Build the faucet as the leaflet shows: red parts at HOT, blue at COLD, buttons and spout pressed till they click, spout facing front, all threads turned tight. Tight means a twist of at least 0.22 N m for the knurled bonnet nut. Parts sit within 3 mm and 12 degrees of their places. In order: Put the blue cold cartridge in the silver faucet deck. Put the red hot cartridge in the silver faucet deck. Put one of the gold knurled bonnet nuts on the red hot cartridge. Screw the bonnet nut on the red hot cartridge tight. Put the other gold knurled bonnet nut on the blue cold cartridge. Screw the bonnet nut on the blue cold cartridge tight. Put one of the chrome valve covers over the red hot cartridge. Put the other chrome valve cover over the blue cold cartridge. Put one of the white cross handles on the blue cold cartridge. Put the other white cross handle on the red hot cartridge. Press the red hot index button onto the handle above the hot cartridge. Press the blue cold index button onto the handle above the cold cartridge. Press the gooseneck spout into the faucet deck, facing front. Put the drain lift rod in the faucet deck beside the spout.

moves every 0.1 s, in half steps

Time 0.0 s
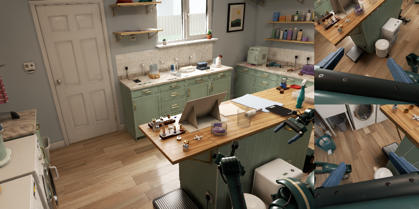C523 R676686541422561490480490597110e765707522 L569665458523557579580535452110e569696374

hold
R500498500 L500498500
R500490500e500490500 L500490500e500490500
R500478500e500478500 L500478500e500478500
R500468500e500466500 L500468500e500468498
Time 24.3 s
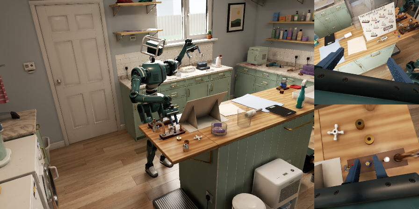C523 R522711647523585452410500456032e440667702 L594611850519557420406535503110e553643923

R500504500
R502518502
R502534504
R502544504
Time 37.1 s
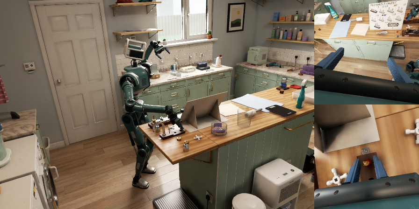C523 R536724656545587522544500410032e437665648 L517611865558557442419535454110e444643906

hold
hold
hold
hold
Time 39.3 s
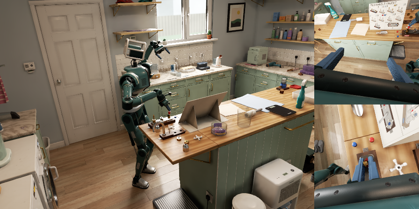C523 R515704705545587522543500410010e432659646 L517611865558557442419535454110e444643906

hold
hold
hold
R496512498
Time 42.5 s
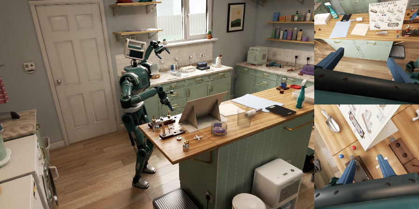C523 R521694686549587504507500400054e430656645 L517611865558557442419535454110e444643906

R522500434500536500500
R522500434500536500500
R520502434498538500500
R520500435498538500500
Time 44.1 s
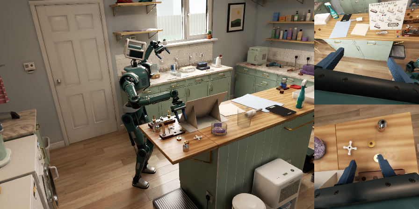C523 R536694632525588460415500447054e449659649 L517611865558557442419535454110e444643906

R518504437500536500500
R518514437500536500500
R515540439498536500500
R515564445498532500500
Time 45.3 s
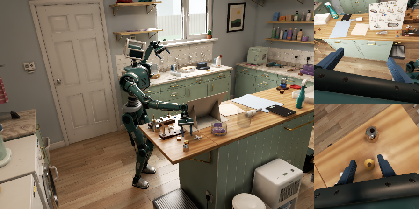C523 R542718610505588454401500490054e469664660 L517611865558557442419535454110e444643906

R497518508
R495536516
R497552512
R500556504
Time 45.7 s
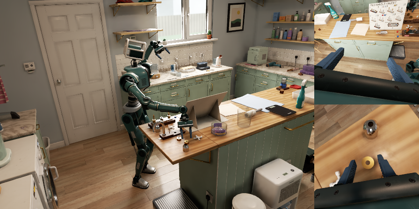C523 R541724612504588453401500490054e468667661 L517611865558557442419535454110e444643906

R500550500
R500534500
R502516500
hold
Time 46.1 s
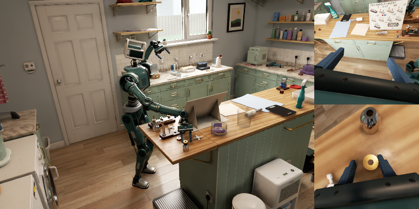C523 R541732612504588453401499490055e470670663 L517611865558557442419535454110e444643906

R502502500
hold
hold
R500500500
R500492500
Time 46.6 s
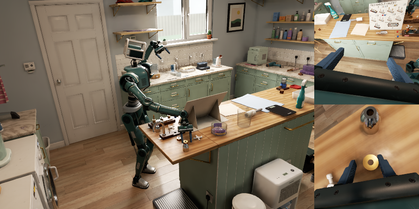C523 R541732612504588454401500490055e470670663 L517611865558557442419535454110e444643906

R500476500
R498458500
R494444499
R492444497
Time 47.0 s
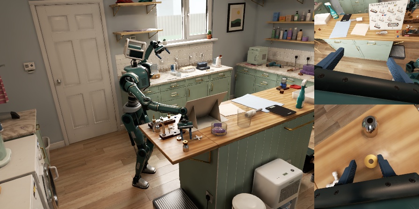C523 R541726612505588453401500490054e467667660 L517611865558557442419535454110e444643906

R488458497
R488476497
R494490497
R498496498
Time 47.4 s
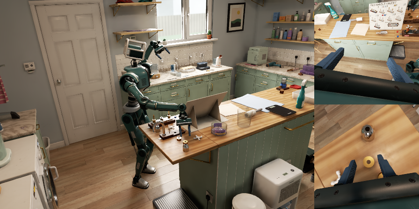C523 R539718611505588453401500490054e464665657 L517611865558557442419535454110e444643906

R500500500
hold
R500510500
R500526500
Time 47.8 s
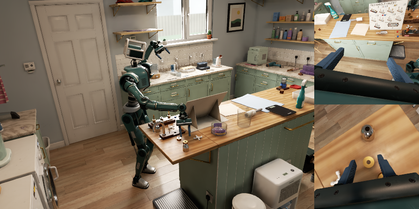C523 R539719611505588454401500490054e464665658 L517611865558557442419535454110e444643906

R500544500
R498554500
R498552500
R500540500
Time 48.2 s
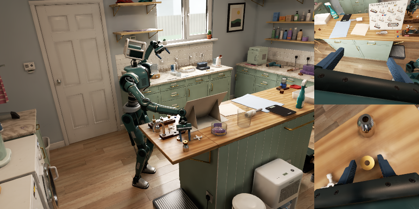C523 R539730611504588454401500490054e466669660 L517611865558557442419535454110e444643906

R500526500
R500512502
hold
hold
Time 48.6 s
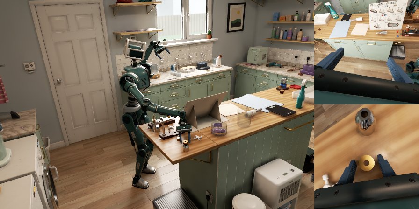C523 R539732611505588453401500490054e466670661 L517611865558557442419535454110e444643906

R500500498500500500460
R500500500500500500460
R502500500500500500460
R500500500500500500460
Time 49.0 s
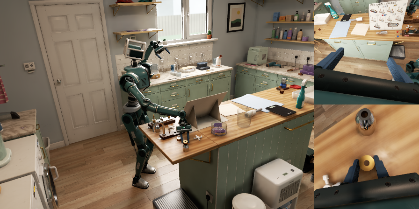C523 R539732611504588453401500490036e466670661 L517611865558557442419535454110e444643906

R500500500500500500490
R500500500500500500490
R500500500500500500490
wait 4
R497484510500496500500
R494466522500492500500
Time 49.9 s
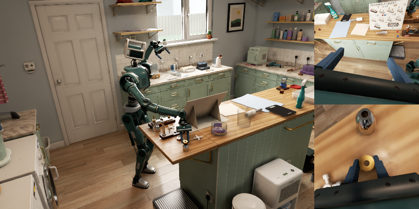C523 R539731612505588453401500488036e465670660 L517611865558557442419535454110e444643906

R488450539500486500500
R485440557502478500500
R482432567502474500500
R482428571502472500500
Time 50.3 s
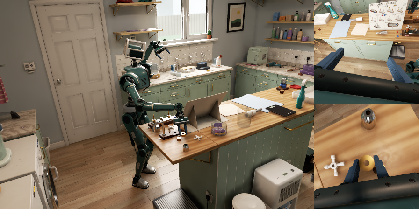C523 R536720621511588454403500476036e454667653 L517611865558557442419535454110e444643906

R482428573500472502500
R481430575500470502500
R481436581502468500500
R478446584502466500500
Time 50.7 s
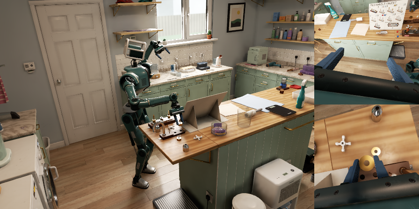C523 R532705637521588457410500456036e446662649 L517611865558557442419535454110e444643906

R476460588502466502500
R476472590502464502500
R478484592502464500500
R478494592502464500500
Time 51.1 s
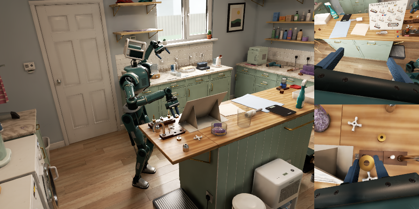C523 R527697658532588465427500432036e441660647 L517611865558557442419535454110e444643906

R476498594502464500500
R476500594500464500500e496496498
R476500592500464500500
R476500592502464500500
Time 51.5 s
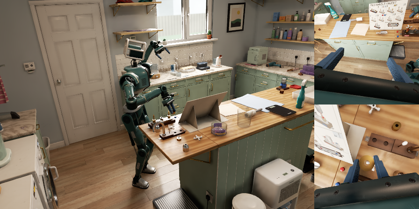C523 R522696678540588475447500415036e440660647 L517611865558557442419535454110e444643906

R474502594502462502500
R474500592500464502500
R476500584500468500500
R480502572502472500500
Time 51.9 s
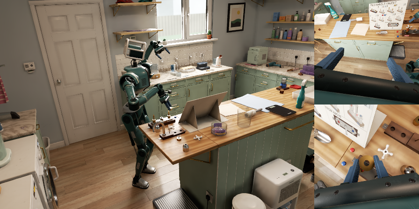C523 R517696695545588485469499405036e444663649 L517611865558557442419535454110e444643906

R485510551502480500500
R491516529500488500500
R497512514500494500500
hold
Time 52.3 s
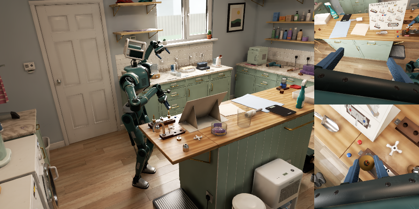C523 R515699705546588491482500402036e446665650 L517611865558557442419535454110e444643906

hold
hold
R500518500
R498538500
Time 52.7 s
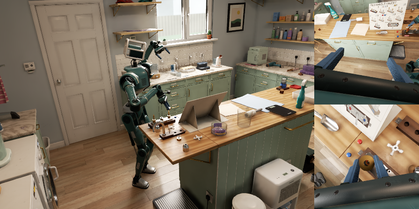C523 R515700705546588491482500402036e446666650 L517611865558557442419535454110e444643906

R498550500
R498552500
R500552500
R500548500
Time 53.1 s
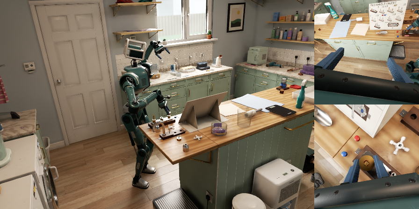C523 R515713705546588491482500402036e443670651 L517611865558557442419535454110e444643906

R500536500
R498522500
R498510500
hold
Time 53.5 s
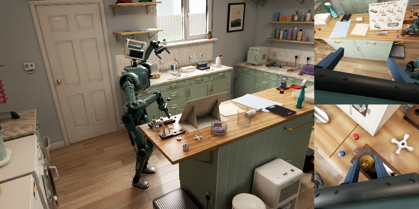C523 R514717705546588491482500402036e442672651 L517611865558557442419535454110e444643906

hold
R500502500500500500511
hold
hold
hold
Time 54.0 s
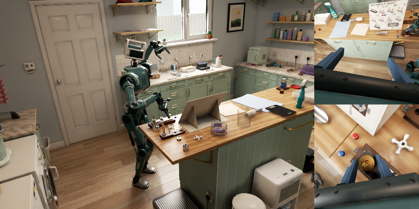C523 R514717705546588491482500402047e442672652 L517611865558557442419535454110e444643906

R500500500502500504500
R500502500503500512500
R500502500502500520500
R498504500504500526500
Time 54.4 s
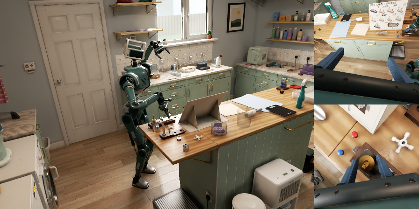C523 R514718705539592493482500402047e444672652 L517611865558557442419535454110e444643906

R496504500505500531500e536492507
R496502500507500535500
R496502500505500535500
R498502502505500533500
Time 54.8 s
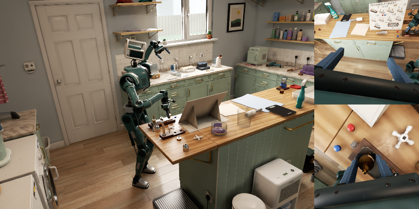C523 R514718705516599497482500402047e452671654 L517611865558557442419535454110e444643906

R498500502504500526500
R498498500502500518500
R498500500501478512500
R500500498501438506500
